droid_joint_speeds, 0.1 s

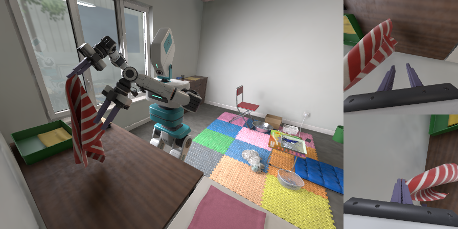R joints 138 14 -104 68 -90 72 -32, 648 -70 1347, 82 2 -57, -57 7 -82, 2. L joints 106 32 -77 82 -98 81 -114, 637 123 1164, 56 -21 -80, -14 93 -35, 39. Torso joints 348. Base. Camera 884 720 1478, -72 -56 -41, -63 78 3

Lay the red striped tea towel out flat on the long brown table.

[-0.01, -0.03, 0.00, -0.05, 0.00, 0.00, -0.02, 0.96, 0.01, 0.07, 0.01, 0.13, -0.03, 0.00, 0.15, 0.65, 0.000, 0.000, 0.000, 0.00]
